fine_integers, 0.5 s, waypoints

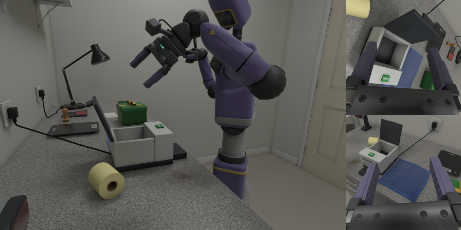R 292 -87 1281, 28 96 -8, 95 -26 17, 68. L 194 445 1217, 69 27 -67, 72 -34 60, 68. Camera -97 910 1243, 39 -89 -24, -92 -40 2
29172,-8721,128102,-14080,-12621,-14859,6800,19357,44549,121667,21131,16530,11398,6800

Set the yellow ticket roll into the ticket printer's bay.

29169,-8730,128076,-14068,-12620,-14868,6800,21538,49049,114162,16111,22668,8538,6800
